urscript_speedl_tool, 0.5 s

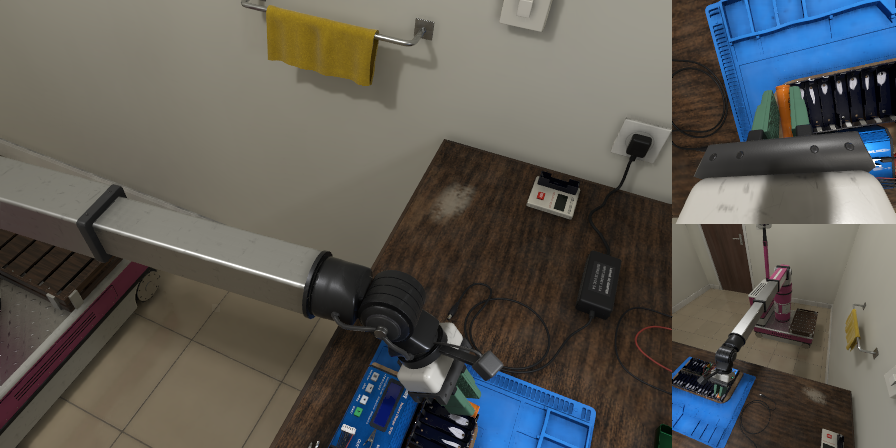R 172 727 343, 56 77 -31, -48 0 -88, 17. Camera 1568, 0 73 68, 100 0 0

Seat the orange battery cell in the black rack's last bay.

speedl(in_tool([-0.015, 0.005, 0.011, 0.00, 0.02, 0.00]), a=5)
rq_move(255)
